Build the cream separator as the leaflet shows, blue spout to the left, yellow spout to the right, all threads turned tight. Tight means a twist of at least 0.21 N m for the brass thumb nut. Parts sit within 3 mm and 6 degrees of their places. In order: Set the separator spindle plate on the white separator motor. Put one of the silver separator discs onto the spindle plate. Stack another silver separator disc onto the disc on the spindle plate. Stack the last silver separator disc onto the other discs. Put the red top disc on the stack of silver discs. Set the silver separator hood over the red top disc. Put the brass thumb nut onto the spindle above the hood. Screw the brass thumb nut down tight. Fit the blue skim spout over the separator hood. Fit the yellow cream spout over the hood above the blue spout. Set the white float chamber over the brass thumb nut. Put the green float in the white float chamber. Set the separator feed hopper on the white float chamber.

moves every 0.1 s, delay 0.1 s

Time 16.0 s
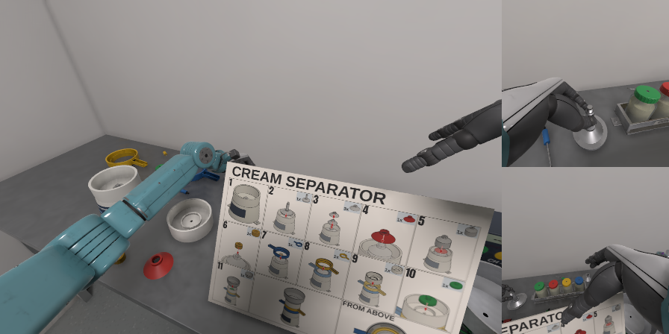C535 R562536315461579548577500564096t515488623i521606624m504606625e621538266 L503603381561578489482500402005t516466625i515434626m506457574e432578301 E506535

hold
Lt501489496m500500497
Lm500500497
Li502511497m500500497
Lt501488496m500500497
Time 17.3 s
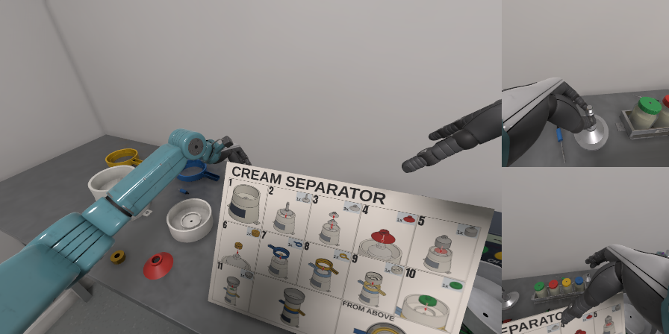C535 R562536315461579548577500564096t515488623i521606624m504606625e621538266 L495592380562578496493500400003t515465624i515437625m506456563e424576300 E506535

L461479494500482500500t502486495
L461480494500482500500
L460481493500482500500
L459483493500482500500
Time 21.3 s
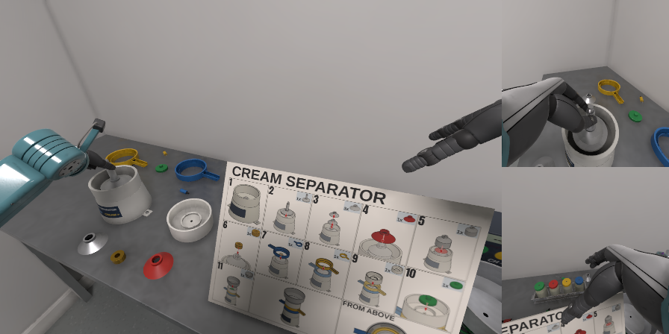C535 R562536315461579548577500564096t515488623i521606624m504606625e621538266 L399581366520577561595501468003t518465624i515438625m506455563e380572269 E506535

L498502501499516500500
L498502501499516499500
L499502501500515499500
L500502501500509500500t499485495
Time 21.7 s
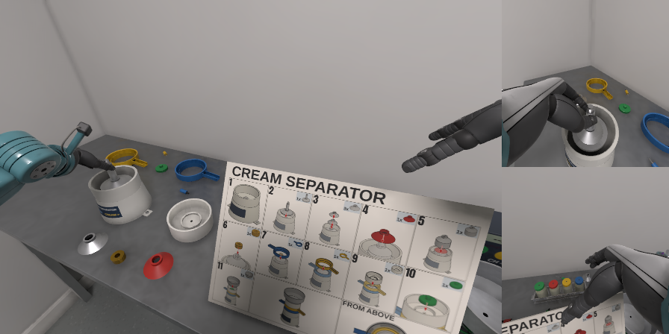C535 R562536315461579548577500564096t515488623i521606624m504606625e621538266 L398581366533577555585501447003t518465624i515438625m506455563e375567263 E506535

hold
hold
hold
L499503500499506499500
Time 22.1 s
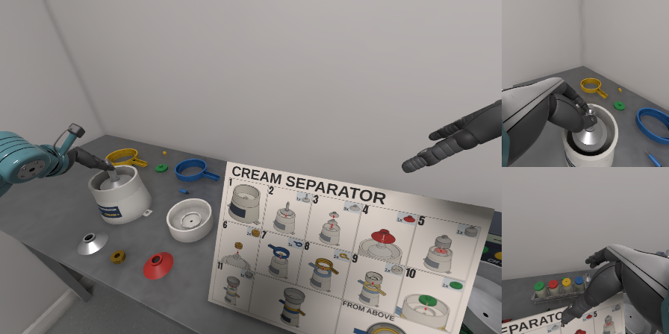C535 R562536315461579548577500564096t515488623i521606624m504606625e621538266 L398580366537577552580502440003t518465624i515438625m506455563e373565261 E506535

L499503501499513499500
L498503501500515500500
L499503502500515500500
L499503502499516500500
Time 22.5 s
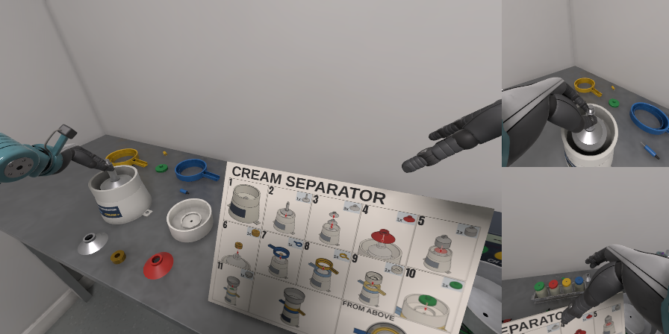C535 R562536315461579548577500564096t515488623i521606624m504606625e621538266 L398580366545577546571501429003t518465624i515438625m506455563e372563259 E506535

L499503502499516500500
L499503501500515500500t498485495
L500503501500514500500
L500503501499509500500
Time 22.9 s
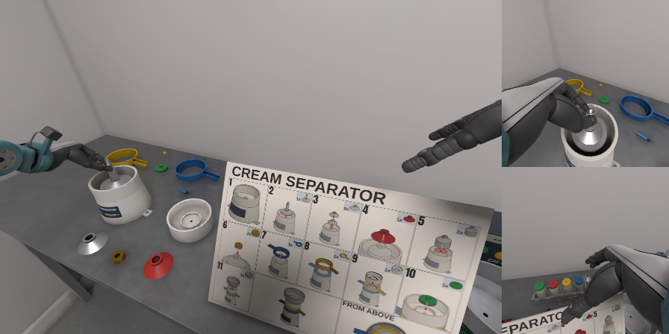C535 R562536315461579548577500564096t515488623i521606624m504606625e621538266 L398580366554577535553502415003t517465624i515438625m506455563e371562259 E506535

L500503501499504500500
hold
hold
L500503501499506500500
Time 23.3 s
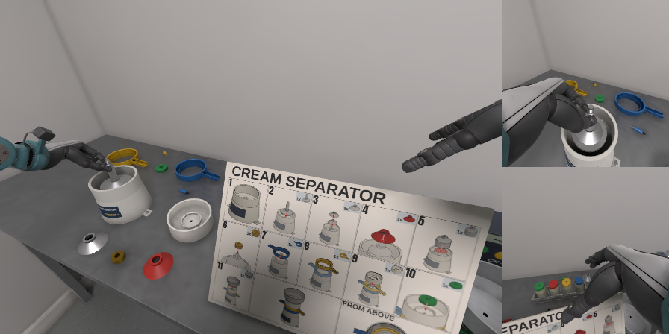C535 R562536315461579548577500564096t515488623i521606624m504606625e621538266 L398580366556577530546502411003t517465624i515438625m506455563e372562260 E506535

L499503502499512500500
L499503502500515500500
L500503502500516500500
L501503502500516500500
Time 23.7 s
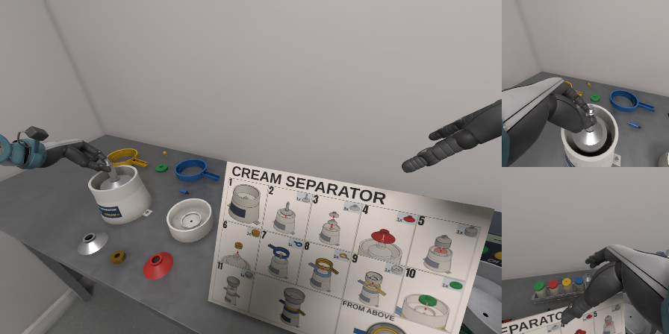C535 R562536315461579548577500564096t515488623i521606624m504606625e621538266 L398580366560577522533502406003t516465624i515438625m506455563e374564263 E506535

L501503502499516500500
L500502502499516500500
L500502502500514500500
L501500501501509500500
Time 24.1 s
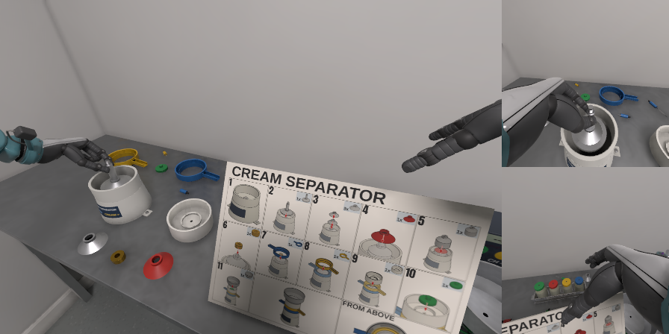C535 R562536315461579548577500564096t515488623i521606624m504606625e621538266 L398581367564577507510501401003t515465624i515438625m506455563e378566271 E506535

R500500499 L501498500
hold
hold
L500501500500495500500
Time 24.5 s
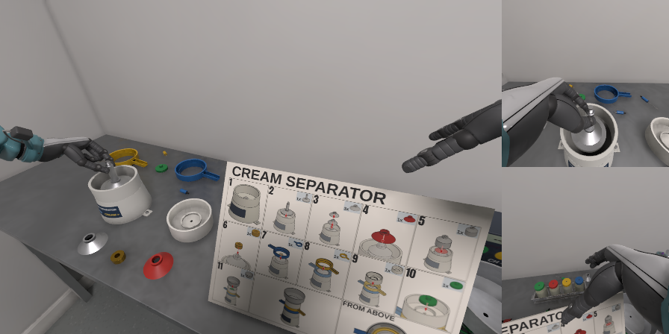C535 R562536315461579548577500564096t515488623i521606624m504606625e621538266 L398581367564577502502502400003t515465624i515438625m506455563e380565274 E506535

L500502499500491500500
L500502499500493500500
L500502500
hold
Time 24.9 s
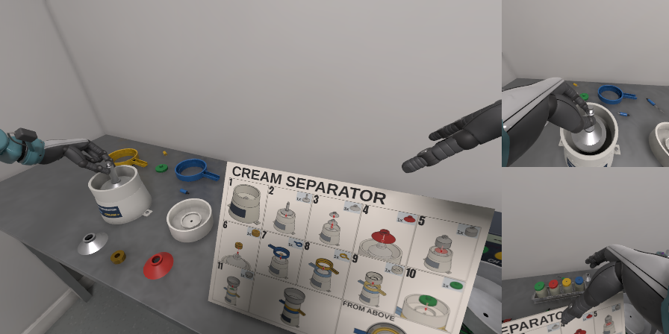C535 R562536315461579548577500564096t515488623i521606624m504606625e621538266 L398582367563577508511501401003t515465624i515438625m506455563e378566270 E506535

hold
Lt501489497i502511497
Lt500496499i500504499
Lt500501500i500499500
Lt500501500i500499500
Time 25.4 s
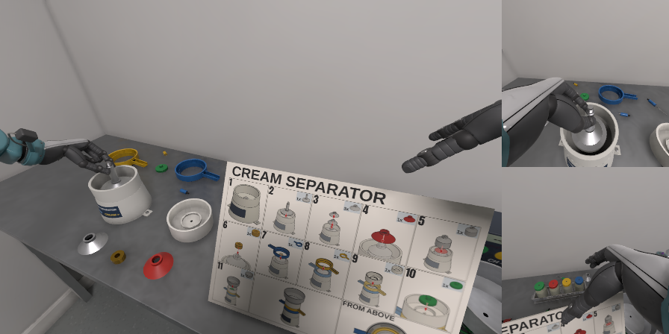C535 R562536315461579548577500564096t515488623i521606624m504606625e621538266 L398582367563577508511501401005t515466624i515437625m506455563e378566270 E506535

Lt500502500i500498500
Lt500502500i500498500
Lt500507500i500495500m500500502
Lt500508500i500496500
Lt500506500i500498500m500502507
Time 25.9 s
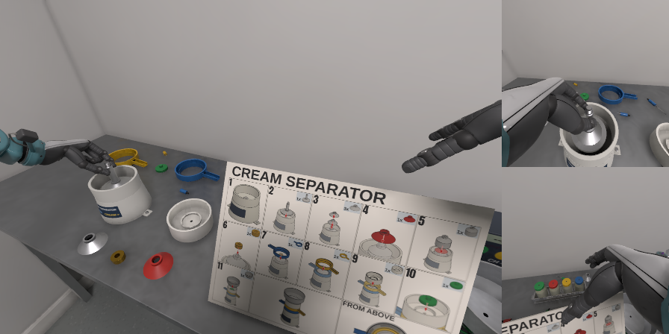C535 R562536315461579548577500564096t515488623i521606624m504606625e621538266 L398582367563577508511501401010t515470624i515434625m506455563e378566270 E506535

Lm500502508
Lm500502505
Lm500500502
Lm500500502
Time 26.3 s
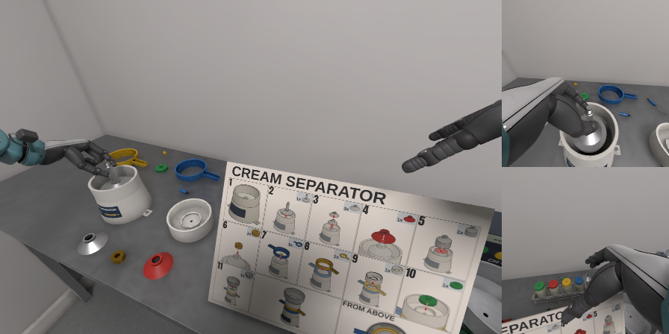C535 R562536315461579548577500564096t515488623i521606624m504606625e621538266 L398582367563577508511501401016t514475624i515431625m507458571e378566270 E506535

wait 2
Rm500499500 Lm500499501
Ri498500500m500485500 Lm500499501
Ri496500500m500453485
Ri495500500m501445465 Lm500499501
Rm502459453
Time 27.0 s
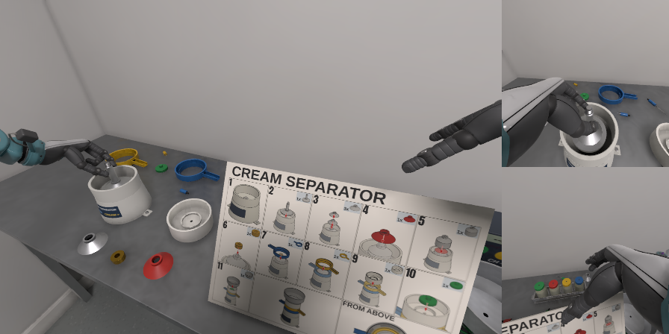C535 R562536315461579548577500564092t515488623i519606624m504585623e621538266 L398582367563577508511501401016t514475624i515431625m507457573e378566270 E506535

Ri498500500m502483465
Rm501495483
Rm501499494
hold
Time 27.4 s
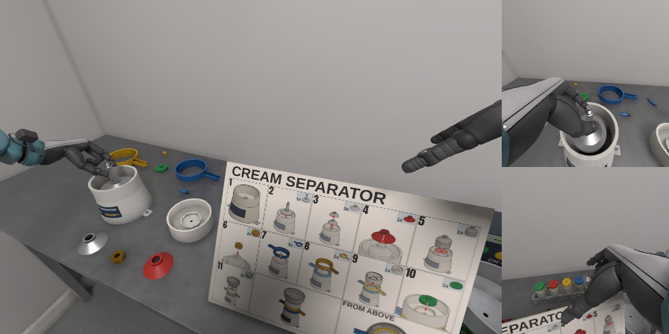C535 R562536315461579548577500564072t515488623i516605624m506544576e621538266 L398582367563577508511501401016t514475624i515431625m507456574e378566270 E506535

R504502505499499499500t500505501i500495501m500500499e504500495 L496495499
R510506513498497498500t500511501i500489501e509501487 L490485498
R519512521496495497500t500512501i500488501e514501478 L493473495500498500500
R525517528495494496500t500513500i500487500e514502477 L505463489500495500500
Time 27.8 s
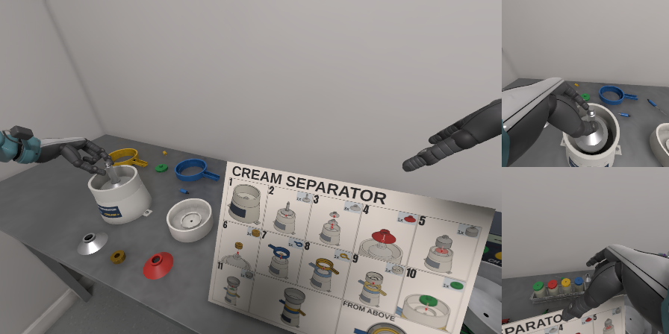C535 R564538317461580546576499565063t515493624i516599625m506544574e623538264 L396579366563577508511501401016t514475624i515431625m507456574e378565270 E506535

R528522532495493495500t500512500i500487500e510508483 L519459485500492500500
R529526534495492495500t500512500i500487500e506512489 L529460484500490500500
R528529533495492494500t500513500i500489500e503515495 L535463483499490500500
R527531532495492494500t500509500i500492500m500500499e501515499 L538466482499490500500
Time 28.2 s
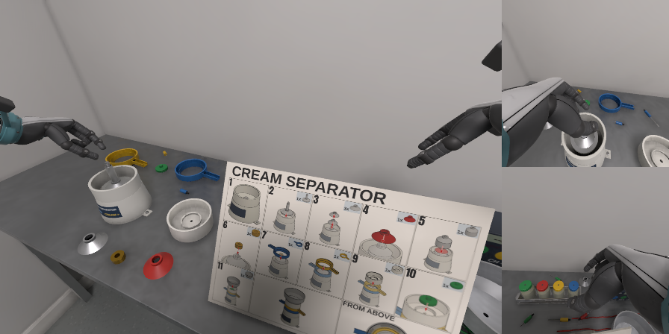C535 R575547330462586535568500573039t515509624i516582625m506544574e628541257 L403563361562577515522502402016t514475624i515431625m507456574e373559265 E506535

R526533531495492494500t500499500i500499500m500499500 L540469482499489500500
R525534530495492493500t500501500i500499500 L541471481500489500500
R524536528495493493500t500505499i500493499 L543474480500489500500
R523537528496493493500t501519497i501481496m500500497 L544477479499489500500
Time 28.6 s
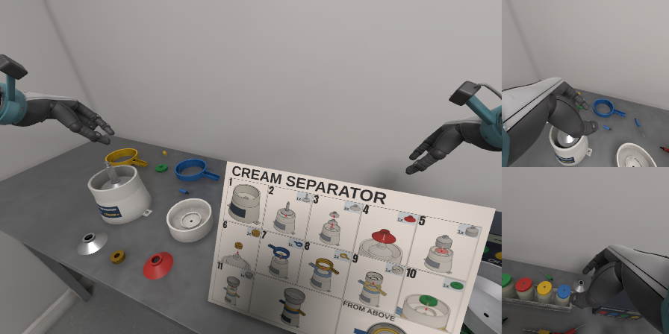C535 R586560343467591523559500581030t515514624i516577625m506543574e627546257 L420549354558578524537501407016t514475624i515431625m507456574e373555266 E506535

R522538527496492493500t500502500i500501500m500501500 L545480479499489499500
R521539526496492493500i499507501 L547484479499490499500
R520539526497492493500m500500502 L546488479499490500500e526489535
R519540525497492493500 L545491479499490500500e526478531
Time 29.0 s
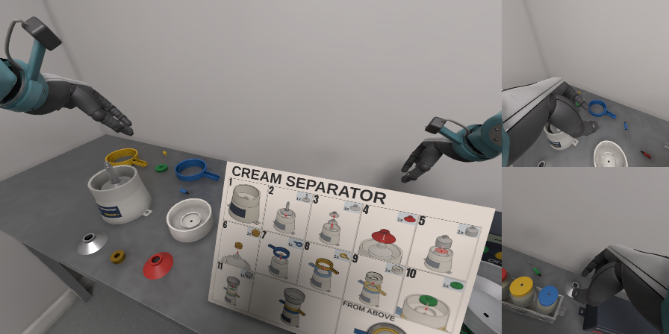C535 R596577355474596514549501587021t515522624i516572625m506544573e625551262 L439540345553578533552500415016t514475624i515431625m507456574e381553279 E506535

R517540523497493493500 L539494482499492500500e522474524
R514540520497493493500 L530497486499494500500e517477517
R510536516497494494500 L518499492499496500500e512484510
R505529510499496496500 L508500496
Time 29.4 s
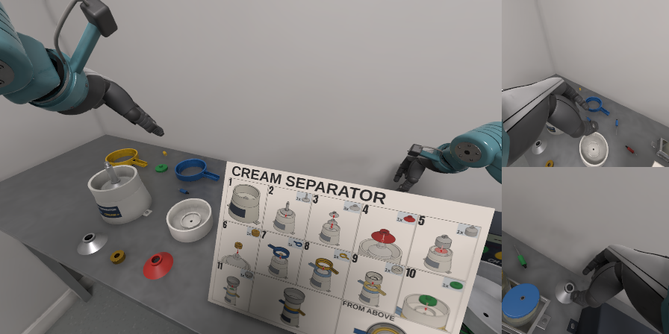C535 R603594364483598507539501592025t515519624i515575625m506543574e619556268 L456538338548579539562500422016t515475624i515431625m507456574e390543290 E506535

R501518505500498498500
R500509501 L499501500500500500500
hold
hold
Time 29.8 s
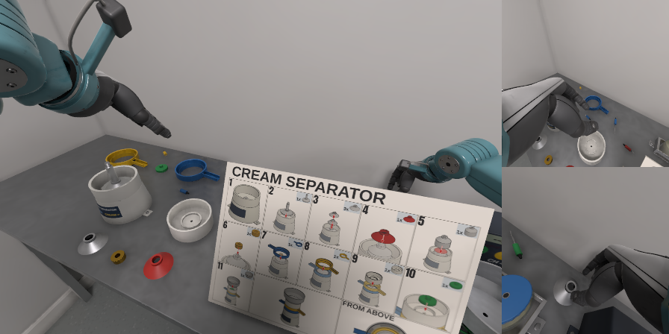C535 R605603367487599504535501594025t515519624i515575625m506543574e617559270 L458538337548579539564500423016t515475624i515431625m507456574e392542291 E506535

hold
hold
R499511501
R497521502
R497524502
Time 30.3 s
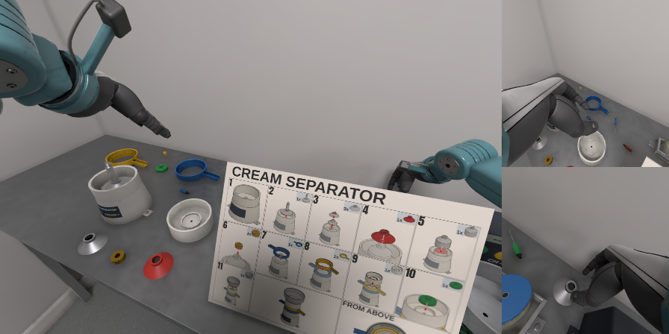C535 R605604367487599505535500594025t515519624i515575625m506543574e617560270 L458538337548579539564500423016t515475624i515431625m507456574e392542291 E506535

R497520502
R498515501
R499509500
R499504500
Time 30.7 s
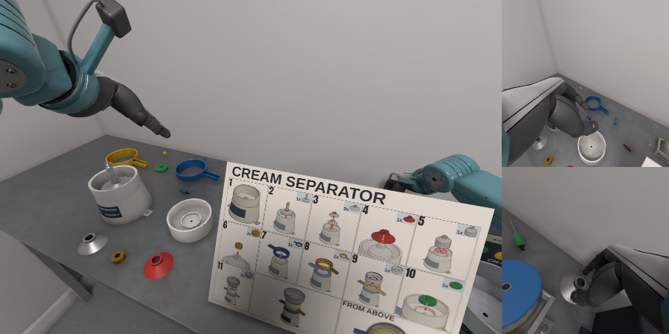C535 R604613368487599504535501594025t515519624i515575625m506543574e615563271 L458538337547579539564500423016t515475624i515431625m507456574e392542291 E506535

R499502500
hold
Rt500503500i500498500
Rt500506500i500496500
